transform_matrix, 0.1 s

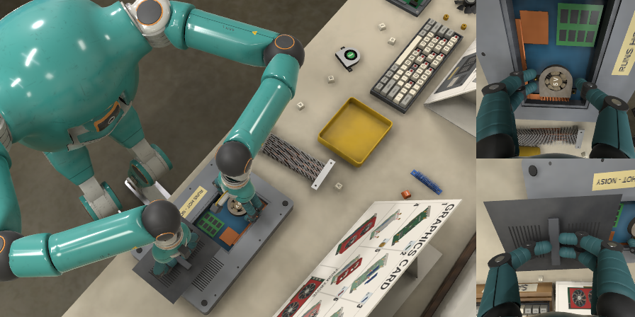R 556 -71 890, 1 0 -100, -20 98 0, 8, tips 0 -14 129, 12 12 130, -12 11 130. L 527 122 831, 1 0 -100, -98 -18 -1, 60, tips 0 39 145, 12 -38 147, -12 -38 147. Base. Camera 947 -179 2123, -36 26 -90, 65 76 -3
right matrix: -0.981 -0.195 0.006 0.556 -0.195 0.981 -0.003 -0.071 -0.006 -0.004 -1.000 0.890; gripper: 0.008; thumb: 0.000 -0.014 0.129; index: 0.012 0.012 0.130; middle: -0.012 0.011 0.130
left matrix: 0.184 -0.983 0.015 0.527 -0.983 -0.184 -0.004 0.122 0.007 -0.014 -1.000 0.831; gripper: 0.060; thumb: 0.000 0.039 0.145; index: 0.012 -0.038 0.147; middle: -0.012 -0.038 0.147
base: 0.000 0.000 0.000

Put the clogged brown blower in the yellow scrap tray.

right matrix: -0.981 -0.195 0.006 0.556 -0.195 0.981 -0.003 -0.071 -0.005 -0.004 -1.000 0.890; gripper: 0.000; thumb: 0.000 0.005 0.116; index: 0.012 -0.004 0.120; middle: -0.012 -0.006 0.119
left matrix: 0.183 -0.983 0.016 0.527 -0.983 -0.183 -0.005 0.121 0.008 -0.014 -1.000 0.829; index: 0.012 -0.038 0.146; middle: -0.012 -0.038 0.146
